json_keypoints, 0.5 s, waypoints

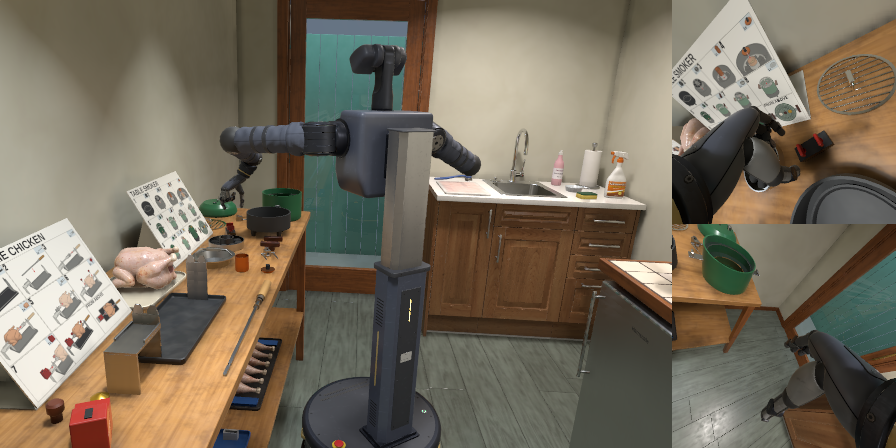R 491 -350 259, 0 0 -100, 99 17 0, 96, tips 15 -12 123, 21 106 124, 4 106 125, -13 107 122, -28 104 102. L 620 324 132, -3 -9 -100, -22 -97 9, 35, tips 15 -12 125, 15 -81 125, 7 -43 74, -10 -40 66, -22 -39 60. Base. Camera -1261 950 613, 82 -50 -27, -51 -86 4
{"right": {"points": [490.8, -350.4, 378.9, 433.8, -360.3, 258.9, 548.0, -340.4, 259.0], "thumb": [15.0, -12.1, 123.1], "index": [21.1, 105.7, 124.2], "middle": [4.0, 106.3, 125.3], "ring": [-12.5, 106.7, 121.6], "little": [-28.2, 104.4, 102.2]}, "left": {"points": [624.1, 334.5, 251.5, 614.0, 297.3, 134.6, 626.1, 351.0, 129.5], "thumb": [14.7, -12.2, 124.6], "index": [14.7, -81.4, 125.2], "middle": [6.6, -43.5, 74.2], "ring": [-10.0, -40.1, 66.1], "little": [-21.7, -39.0, 59.6]}, "base": [0.0, 0.0, 0.000]}

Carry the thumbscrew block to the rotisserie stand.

{"right": {"points": [490.6, -350.5, 378.7, 433.5, -360.4, 258.7, 547.8, -340.5, 258.7], "thumb": [14.9, -12.0, 123.1], "ring": [-12.6, 106.7, 121.6]}, "left": {"points": [638.2, 342.7, 155.4, 629.2, 305.8, 38.3, 641.8, 359.3, 33.5], "thumb": [14.8, -12.5, 124.6], "index": [14.7, -81.5, 125.2], "middle": [6.1, -43.5, 74.0], "ring": [-10.0, -40.0, 66.1], "little": [-21.5, -39.1, 59.1]}}
